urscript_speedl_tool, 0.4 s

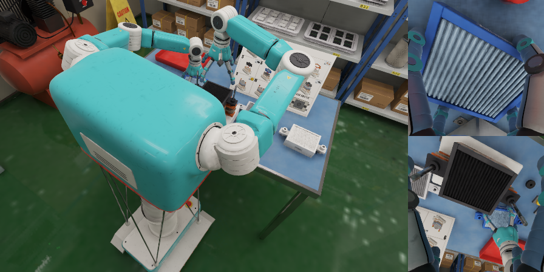R 91 583 774, 0 100 0, -67 0 74, 126, tips 0 -85 116, 85 0 116, 0 85 116, -85 0 116. L 1 816 977, 0 100 0, 48 0 88, 110, tips 0 62 125, 73 0 122, 0 -61 124, -72 0 122. Base. Camera 836, 5 79 61, 100 -6 0

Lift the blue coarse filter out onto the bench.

speedl(in_tool([0.000, 0.000, 0.054, 0.00, 0.00, 0.00]), a=5) # right
rq_move(0) # right
set_thumb([0.000, 0.000, 0.000]) # right
set_index([0.000, 0.000, 0.000]) # right
set_middle([0.000, 0.000, 0.000]) # right
set_ring([0.000, 0.000, 0.000]) # right
speedl(in_tool([0.000, 0.000, 0.000, 0.00, 0.00, 0.00]), a=5) # left
rq_move(30) # left
set_thumb([0.000, 0.041, -0.005]) # left
set_index([0.070, 0.005, -0.015]) # left
set_middle([0.000, -0.079, 0.000]) # left
set_ring([-0.069, 0.005, -0.013]) # left
set_base([0.000, 0.000, 0.000])
